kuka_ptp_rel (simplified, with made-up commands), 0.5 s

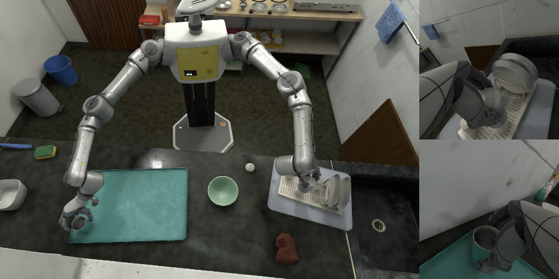R joints 60 55 -51 43 -148 54 -88, 836 -598 72, 42 -5 -90, 29 -94 19, 72, tips 11 7 134, 25 95 136, 6 95 136, -11 44 71. L joints 92 45 -107 42 -103 92 -39, 776 449 162, 28 23 -93, 49 -87 -7, 44, tips 13 -19 134, 26 -78 136, 7 -80 136, -11 -46 60. Torso joints 702. Base. Camera 1092 -23 1137, -51 4 -86, 9 100 -1

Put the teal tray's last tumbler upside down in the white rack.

R: PTP_REL {A1 -0.12, A2 -0.66, A3 -0.05, A4 -1.16, A5 -0.23, A6 -0.83, A7 0.01}
L: PTP_REL {A1 -5.36, A2 -3.48, A3 0.04, A4 -4.06, A5 -0.92, A6 -4.31, A7 1.97}
L: GRIP(28.6)
L: SET_thumb({thumb_x 0.0, thumb_y 0.0, thumb_z 0.1})
